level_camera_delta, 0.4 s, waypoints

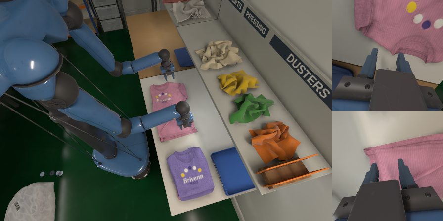R 93 913 430, 14 99 3, -96 14 -22, 45. L -2 911 832, 14 99 4, -96 15 -23, 44. Base. Camera 1002, -3 86 51, 100 3 0

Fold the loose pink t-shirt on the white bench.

R506500502500500500500 L506500502500500500503 B500500500
